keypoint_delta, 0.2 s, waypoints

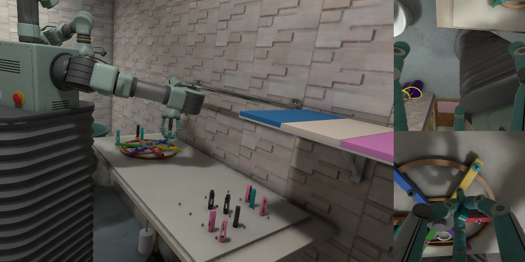R -97 350 1225, -1 100 -6, 7 -6 -100, 7, tips 0 -7 145, 12 7 145, -12 7 146. L -509 113 1235, 0 100 0, 93 0 -36, 142, tips 0 82 147, 71 -41 147, -71 -41 147. Base. Camera 1279, 3 25 97, 99 -10 0

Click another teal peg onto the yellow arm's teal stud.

R500511501501500492500501507t500511494i479491487m520492489 L500500500500500500500500500 B500500500
